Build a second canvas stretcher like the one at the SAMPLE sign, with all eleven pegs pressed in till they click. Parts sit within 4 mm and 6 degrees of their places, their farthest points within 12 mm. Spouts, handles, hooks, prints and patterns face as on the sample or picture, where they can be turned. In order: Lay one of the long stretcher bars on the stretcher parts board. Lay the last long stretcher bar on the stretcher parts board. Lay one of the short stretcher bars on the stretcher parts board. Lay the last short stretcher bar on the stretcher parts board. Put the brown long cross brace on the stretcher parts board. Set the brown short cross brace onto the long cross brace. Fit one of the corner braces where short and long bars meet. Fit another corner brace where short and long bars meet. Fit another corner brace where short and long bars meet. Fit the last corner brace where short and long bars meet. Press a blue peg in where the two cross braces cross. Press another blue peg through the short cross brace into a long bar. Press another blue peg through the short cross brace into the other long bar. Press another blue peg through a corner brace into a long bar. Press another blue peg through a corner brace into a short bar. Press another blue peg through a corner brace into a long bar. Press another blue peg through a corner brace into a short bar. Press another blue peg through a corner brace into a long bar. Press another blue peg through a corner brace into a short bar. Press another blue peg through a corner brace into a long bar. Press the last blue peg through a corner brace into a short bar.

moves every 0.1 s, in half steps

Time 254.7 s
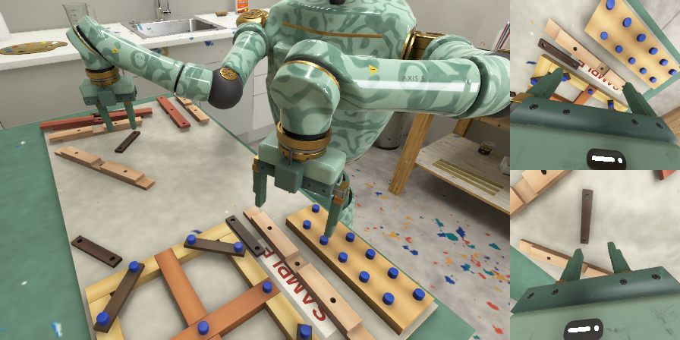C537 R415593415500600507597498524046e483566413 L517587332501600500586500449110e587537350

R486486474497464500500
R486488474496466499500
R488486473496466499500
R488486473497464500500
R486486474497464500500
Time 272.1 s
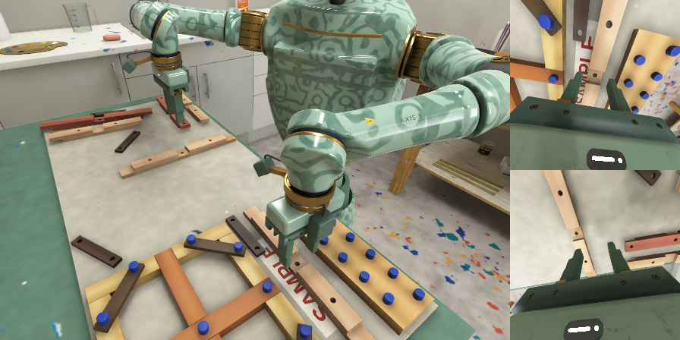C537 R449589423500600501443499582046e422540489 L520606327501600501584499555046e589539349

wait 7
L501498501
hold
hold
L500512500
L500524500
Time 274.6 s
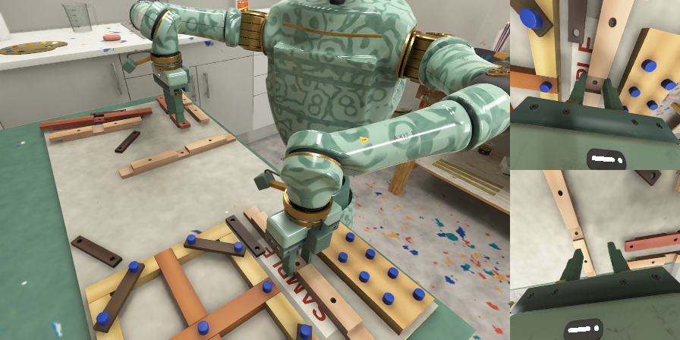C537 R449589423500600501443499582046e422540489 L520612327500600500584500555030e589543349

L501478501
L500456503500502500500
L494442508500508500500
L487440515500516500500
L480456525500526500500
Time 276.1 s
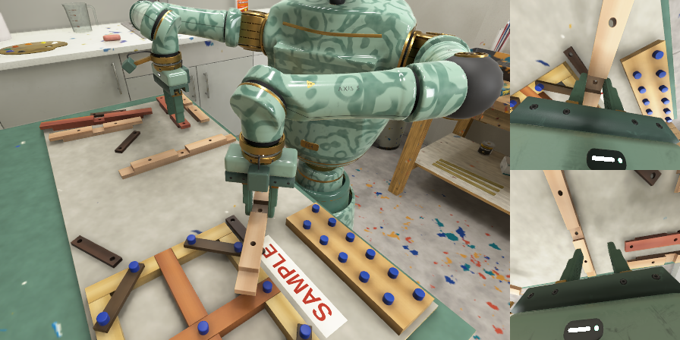C537 R449589423500600501443499582046e422540489 L503598346501600500599499484030e576539353

L472498532500534500500
L472500532500536500500
L471500533501536501500
L471498533500536500500
L471498533499536501500
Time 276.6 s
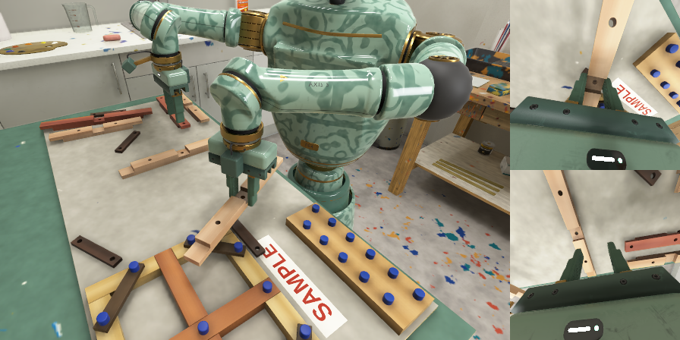C537 R449589423500600501443499582046e422540489 L495598355501600501588500452030e568542356

L471498533499534501500
L474498533500534500500
L471498533500536500500
L472502532500534500500
L477518528500528500500
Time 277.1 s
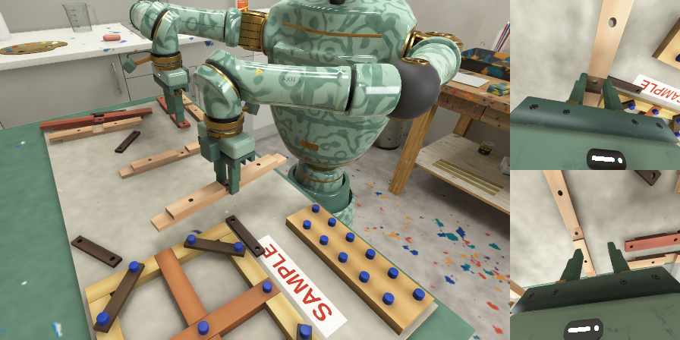C537 R449589423500600501443499582046e422540489 L487599364501600500567500425030e560544360

L483532519500522500500
L491534511
L499532504
L501524501
L501518501
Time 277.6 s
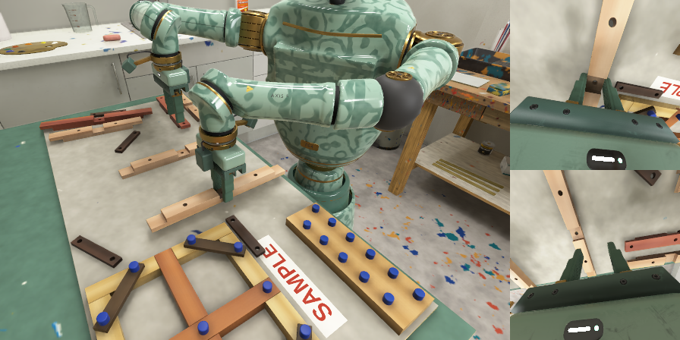C537 R449589423500600501443499582046e422540489 L485607367501600500559500419030e557550362

L500510500499502501500
hold
L501500501500500500500
hold
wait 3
L503506500
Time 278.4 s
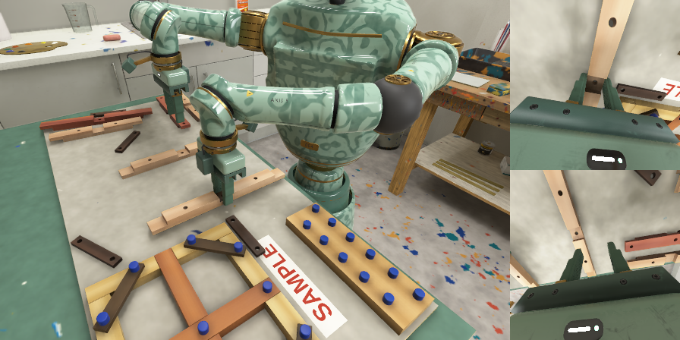C537 R449589423500600501443499582046e422540489 L485609367500600500558500419030e557551362

L503512500
L501514501
L501510501501500501516
L500504500
L500500500500500500500
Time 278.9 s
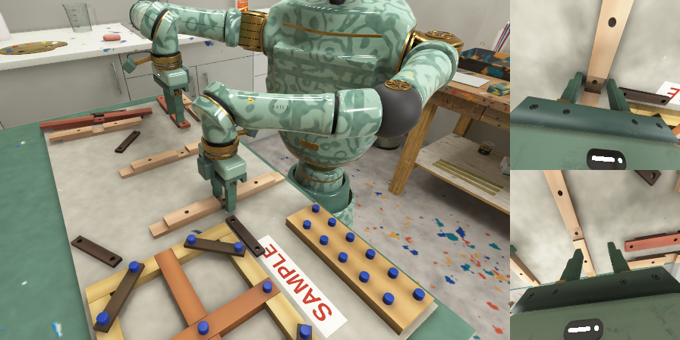C537 R449589423500600501443499582046e422540489 L485612367500600501558501419046e558553362

hold
hold
hold
R481502507500502500500 L501476501
R457504513 L506452500
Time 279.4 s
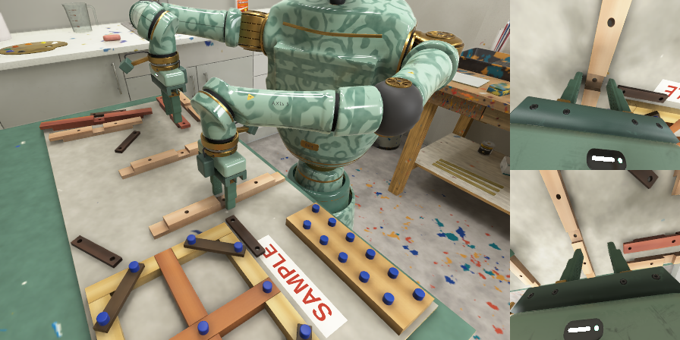C537 R446590423500600501444499583046e422541490 L485609367500600501558501419046e558552362

R433506520500504500500 L524434499
R415510524500506500500 L547432497
R405510525499506501500 L575452492
R405510525499504501500 L595478489
R403510526501504501500 L605490488
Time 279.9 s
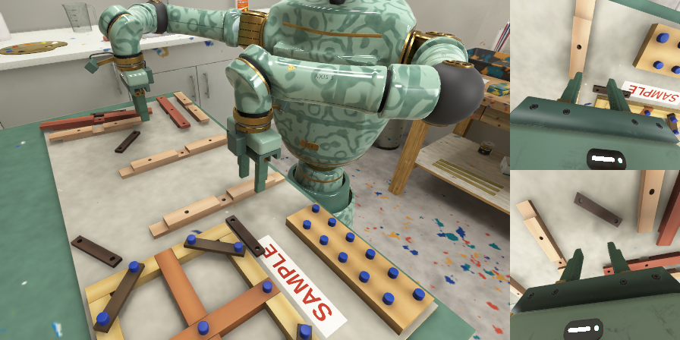C537 R422593430501600500448500585046e423544501 L503597365499600500558500419046e573543354

R402512528501506501500e502500517 L608492488
R403512526500506503500e503498514 L608492488
R400510526500506503500 L608492488
R402510525499506501500 L608492488
R405512525499506501500 L608492488
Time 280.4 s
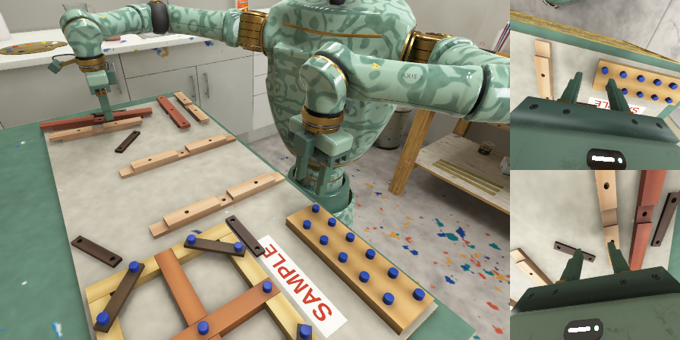C537 R395596437501600500453500588046e424544504 L532594361499600500558501419046e601541348

R423524521501504501500 L605492488
R442534514501502501500 L608492488500500497500
R469534508 L608492488
R489528503 L608492488
R500516500 L606492489
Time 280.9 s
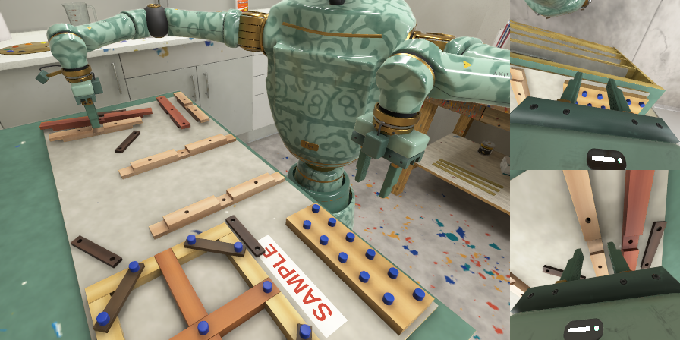C537 R384604440501600501454500589046e423546501 L560592357500600500558500419046e631541352

L602492488
R500500500 L595494489
L581496492
L560496493
L540496495
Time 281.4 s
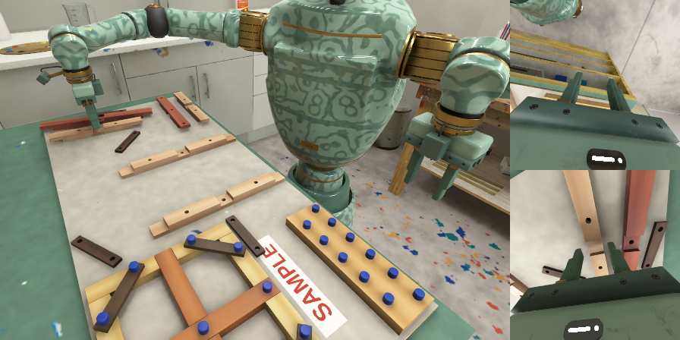C537 R384605440500600501454500589046e423546501 L581590354500600500558500419046e652544364

L520498498
hold
hold
hold
hold
R501512501
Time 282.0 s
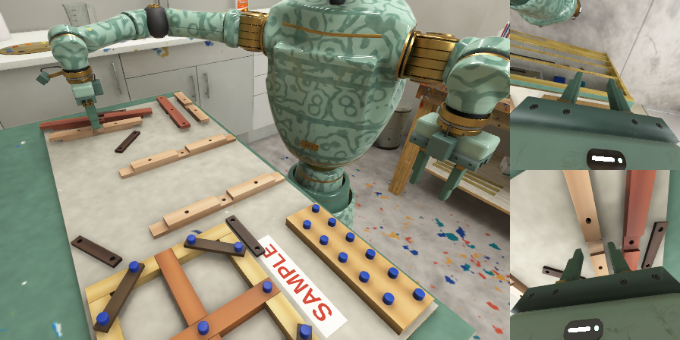C537 R384605440500600501454500589046e423546501 L583590354500600501558500419046e654544366

R501526501499502501500
R500530503
R501526501
R501514501
hold
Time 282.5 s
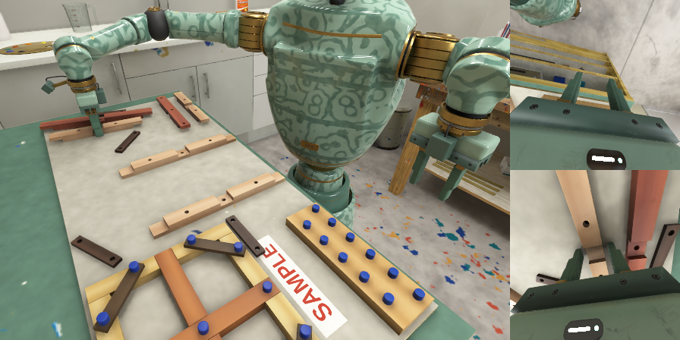C537 R384611441500600500455500589046e423548501 L583590354500600501558500419046e654544366

hold
R501498501500500500460
R500500500500500500460
R500500500500500500462
hold
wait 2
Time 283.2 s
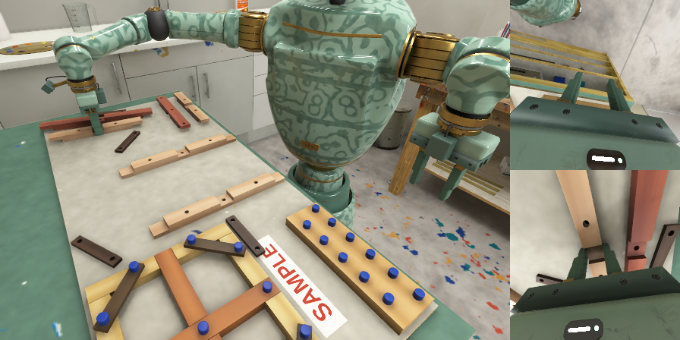C537 R384611441500600500455500589029e423548501 L583590354500600501558500419046e654544366

R500478500
R501454499
R510440490500506500500
R519438479500512500500
R532458458500524500500
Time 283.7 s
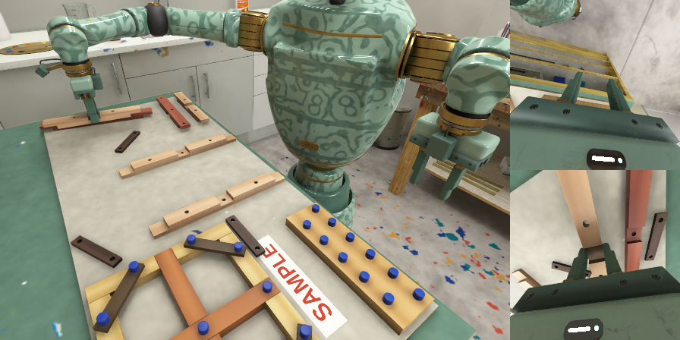C537 R387599437499600500461500592029e423545501 L583590354500600500558500419046e654544366

R544482444500532500500
R549494436500536500500
R549496436500536500500e498490458
R551500437499536499500
R551500437499538499500
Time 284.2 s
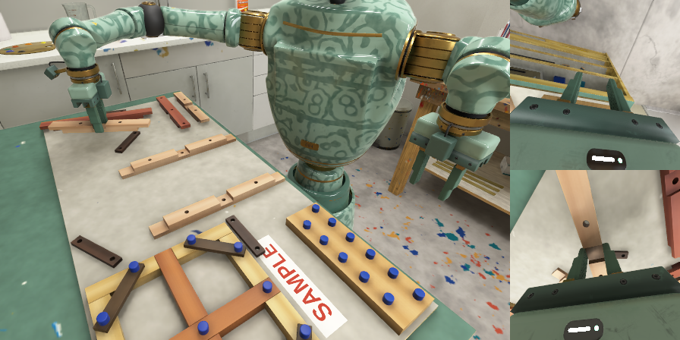C537 R400598419499600500495500600029e422543490 L583590354501600501558500419046e654544366

R549500439500536500500
R549498436500536500500
R549498436499538499500
R551498437499536499500
R549500439500536500500
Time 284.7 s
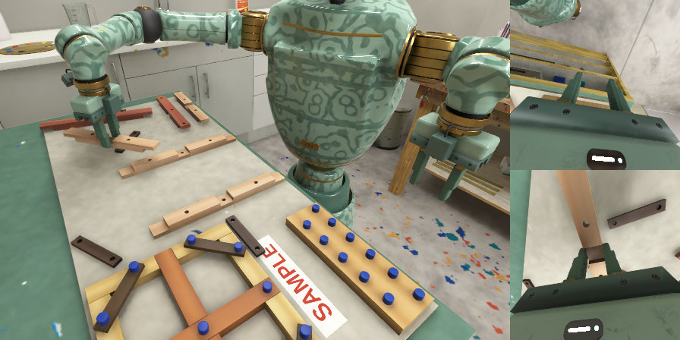C537 R414597402500600500529500596029e423544475 L583590354501600500558500419046e654544366

R549500436500538500500
R549498436499538499500
R551498437499536499500
R549498439500536500500
R551500437500536500500
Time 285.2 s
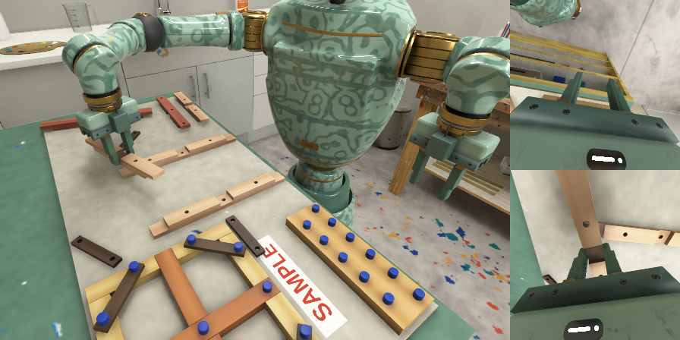C537 R427597384500600501561499579029e428545458 L583590354501600500558500419046e654544366

R549500436500536500500
R547500439499536501500
R544504444499532501500
R539512454499528499500
R523522472499516499500
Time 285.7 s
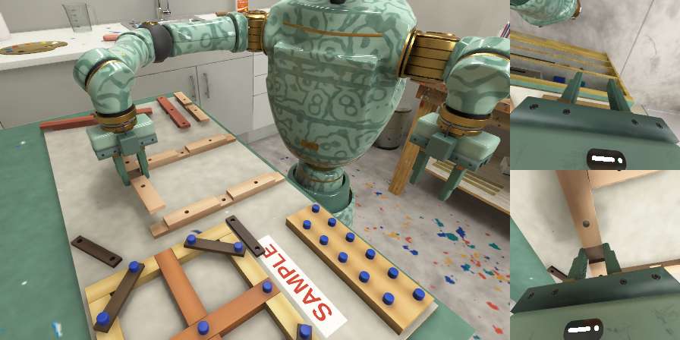C537 R439600369500600500582499557029e437548442 L583590354501600501558500419046e654544366

R507528490
R501524501 L501498501
R500520503
hold
R500504500
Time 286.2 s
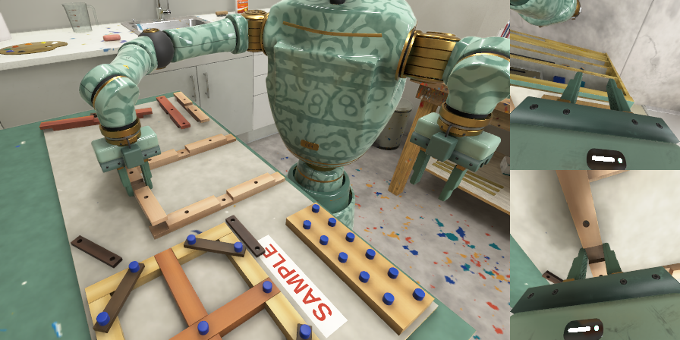C537 R439605368500600500582500557029e438551441 L583590354500600501558500419046e654544366

hold
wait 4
R499500501
R496504499501502501500
R496506499
R499508499
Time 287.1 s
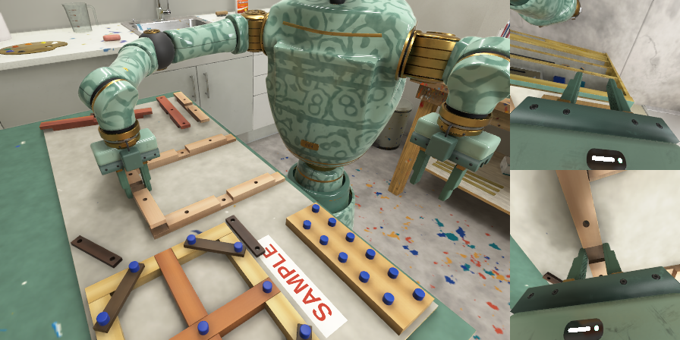C537 R439606368500600501583500556029e439552440 L583590354500600501558500419046e654544366

R499510501499500501500
R500508503
R501508501
R501510501
R501510501
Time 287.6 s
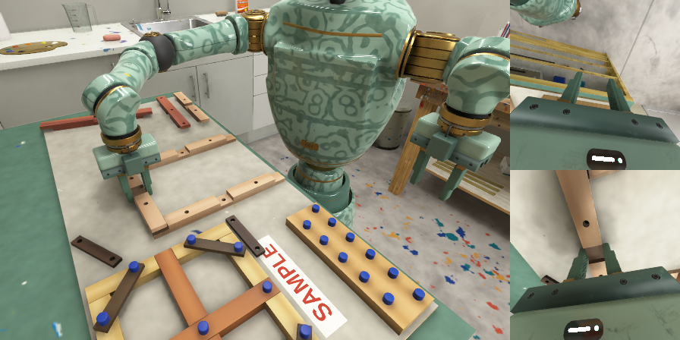C537 R439609368499600500583501556029e438553440 L583590354500600501558500419046e654544366

R501510501
R501506501
hold
hold
R501500501500500500517
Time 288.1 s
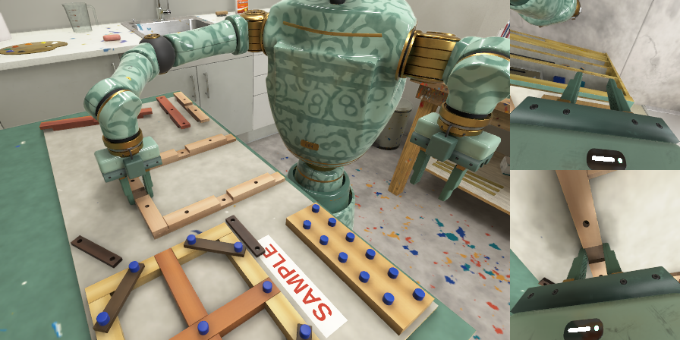C537 R439611368499600500583501556029e438554440 L583590354500600501558500419046e654544366

hold
hold
hold
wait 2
R499482501
R499462501
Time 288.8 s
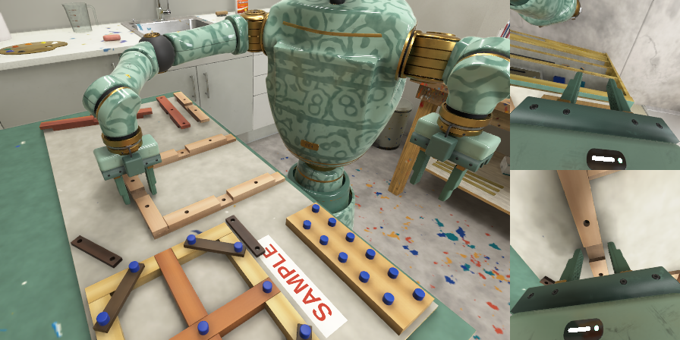C537 R438608368499600500583501556046e438554440 L583590354500600501558500419046e654544366

R501448501
R501444501
R500456500
R500470500
R501484501
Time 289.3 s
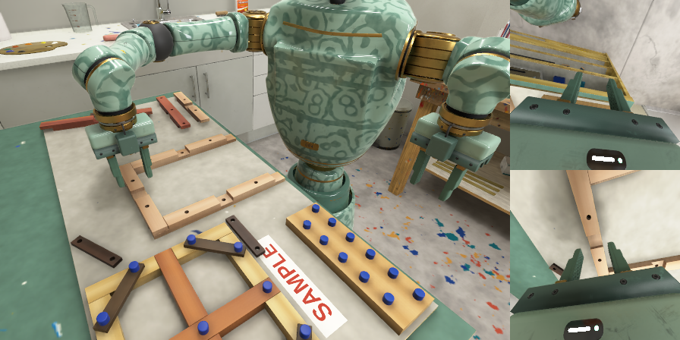C537 R439597368499600500583501556046e438547440 L583590354500600501558500419046e654544366

hold
hold
hold
B500501497
B502502488
B504504475
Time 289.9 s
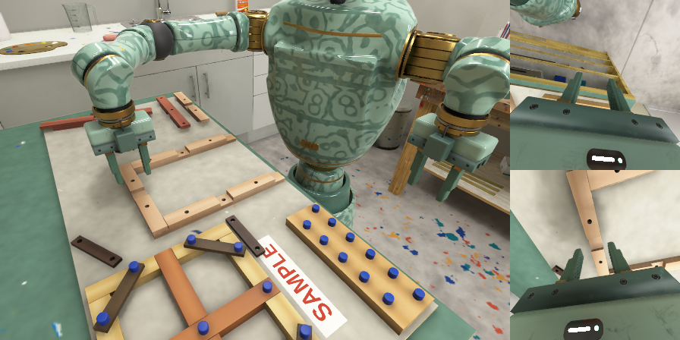C537 R437597370499600500584501554046e438546442 L580590353500600500556500417046e653544364

R497500500 B506507462
B507509451
B509511441
B510512435
B511513429
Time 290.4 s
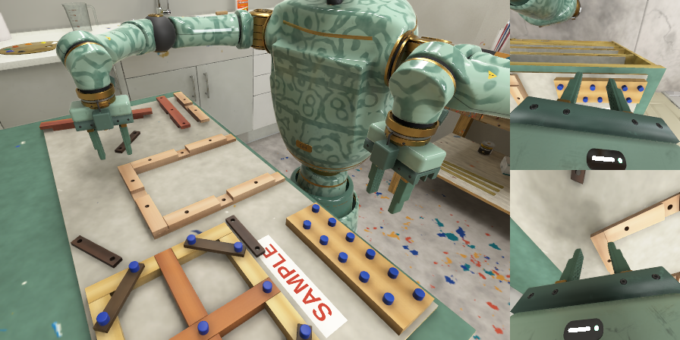C537 R418597393499600500594501535046e435546460 L555590345501600500538500407046e631544343

B511513426
B511513426
B511513427
B510512433
B509511439
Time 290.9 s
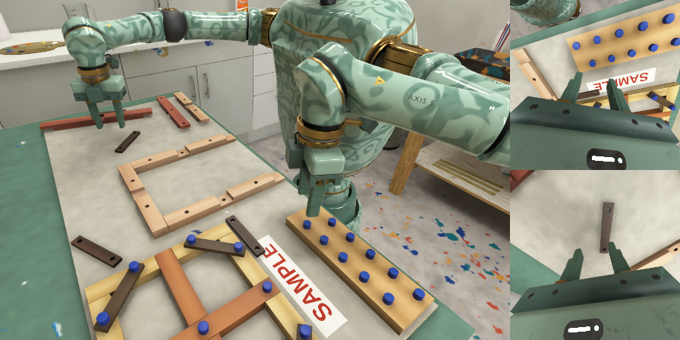C537 R403597427499600500600501509046e438546487 L522590344501600500511500401046e594544321

B508510448
B507508459
B505505471
B502503483
hold
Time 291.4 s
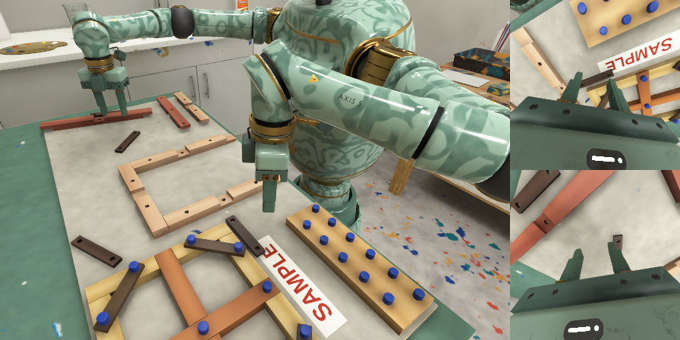C537 R400597442500600500600500497046e442546501 L508590346501600500499500400046e573544313

hold
hold
hold
hold
hold
R518498516500494500500
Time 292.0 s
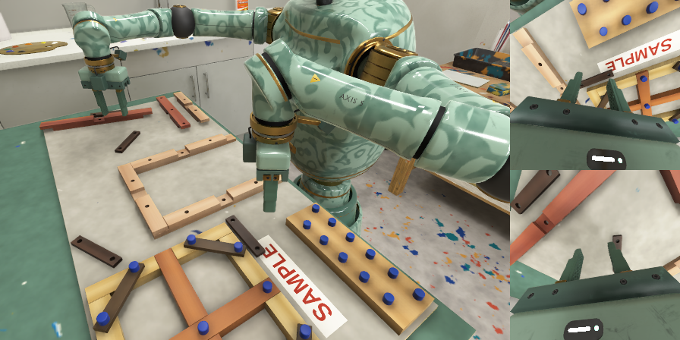C537 R400597442499600501600501497046e442546501 L508590346501600500499500400046e573544313

R538498533500486500500
R557498551500478500500
R571498565500474500500
R579498571500472500500
R581498572499470499500
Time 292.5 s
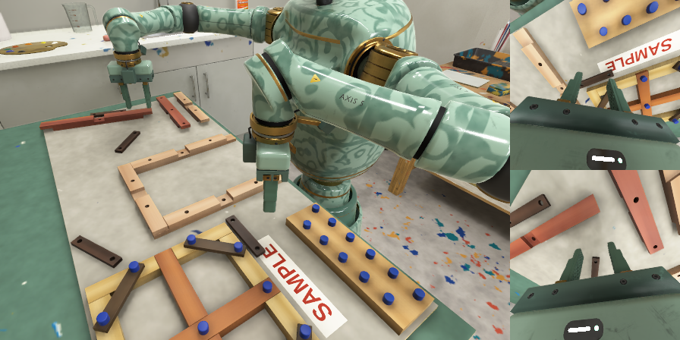C537 R415597456498600500599502517046e444547522 L508590346501600500499500400046e573544313

R582500571500470497500
R582500571501470499500
R581498572501470499500
R578500569501470499500
R567512558501474499500
